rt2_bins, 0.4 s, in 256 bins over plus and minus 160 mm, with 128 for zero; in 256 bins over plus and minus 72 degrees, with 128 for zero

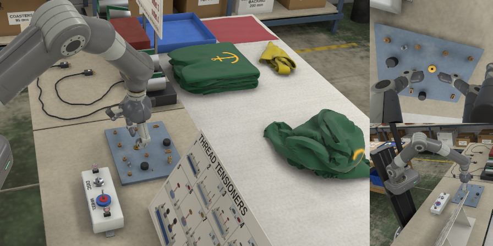R 471 399 925, -2 2 -100, -49 87 3, 30, tips 0 -28 158, 30 125 157, 0 25 160, -30 122 159. Base. Camera 604 -798 1872, 2 81 -59, 100 1 5

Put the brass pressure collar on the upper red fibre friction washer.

0 129 133 121 127 128 127 205 128 128 128 128 128 128 128 128 128 128 128 128 128 128 128
